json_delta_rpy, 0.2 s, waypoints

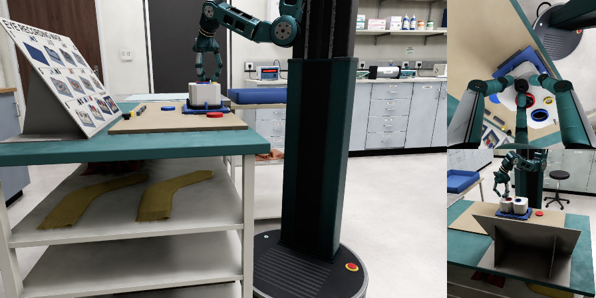R 137 -357 987, 0 1 -100, 38 93 1, 32, tips 0 -24 152, 21 12 152, -21 12 152. Base. Camera 1046 402 1014, -77 -58 -26, -60 80 -1

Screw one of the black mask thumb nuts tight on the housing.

{"arm": {"position": {"x": -0.5, "y": -0.2, "z": 0.4}, "rotation": {"roll": -0.5, "pitch": 0.1, "yaw": 19.7}, "grip": 0.20, "thumb": {"thumb_x": 0.0, "thumb_y": 1.9, "thumb_z": 0.0}, "index": {"index_x": -2.5, "index_y": -1.0, "index_z": 0.0}, "middle": {"middle_x": 2.5, "middle_y": -1.5, "middle_z": 0.0}}, "base": {"forward": 0.1, "left": 0.0, "turn_left": 0.0}}
